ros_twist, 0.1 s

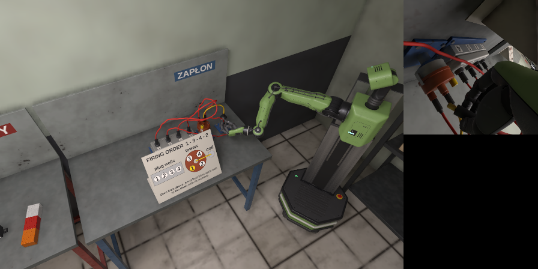R 372 -705 180, -30 -94 16, 85 -34 -39, 10, tips 15 33 124, 24 58 125, 7 58 125, -10 43 56. Base. Camera 1398 -194 1348, -55 -37 -75, -55 84 -1

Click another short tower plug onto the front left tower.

twist: {linear: {x: 0.020, y: -0.004, z: -0.012}, angular: {x: 0.00, y: 0.00, z: 0.00}}
gripper: {position: 0.000}
thumb: {thumb_x: 0.000, thumb_y: 0.000, thumb_z: 0.000}
index: {index_x: 0.000, index_y: 0.000, index_z: 0.000}
middle: {middle_x: 0.000, middle_y: 0.000, middle_z: 0.000}
ring: {ring_x: 0.000, ring_y: 0.000, ring_z: 0.000}
cmd_vel: {linear: {x: 0.220, y: -0.002}, angular: {z: -0.22}}
